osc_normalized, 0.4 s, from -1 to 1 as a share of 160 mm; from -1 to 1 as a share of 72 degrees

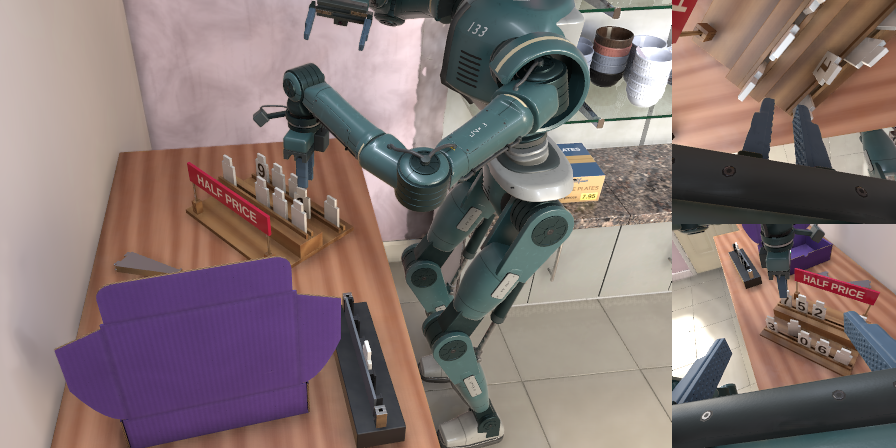R 377 -118 327, 32 85 -43, 95 -29 14, 110. L 475 151 152, 1 0 -100, -44 -90 0, 20. Base. Camera 578 1291 925, -11 -78 -61, -99 14 0

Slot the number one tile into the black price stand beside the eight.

[0.000, 0.000, 0.000, 0.000, 0.000, 0.000, -1.00, 0.038, -0.358, -0.241, 0.027, 0.034, -0.191, 0.64, 0.000, 0.000, 0.000]
